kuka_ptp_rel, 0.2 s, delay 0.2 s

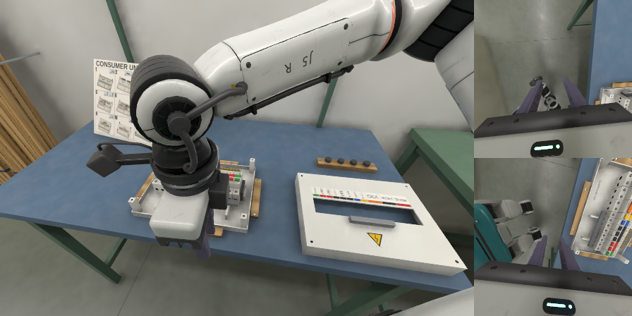R joints 118 17 -101 117 -66 77 28, 313 -19 143, 0 0 -100, 92 -39 0, 31. L joints 106 77 -87 119 102 -104 -69, 360 353 163, 0 0 -100, 92 -38 0, 55. Torso joints 347. Base. Camera 149 -25 474, 71 -23 -66, -30 -95 0

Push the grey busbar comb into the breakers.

R: PTP_REL {A1 -1.27, A2 0.26, A3 -1.27, A4 -1.54, A5 -1.38, A6 -0.26, A7 -1.36}
L: PTP_REL {A1 -0.02, A2 -0.07, A3 -0.02, A4 -0.07, A5 -0.01, A6 0.01, A7 0.00}
SET_base({forward -0.4, left 0.0, turn_left 0.01})
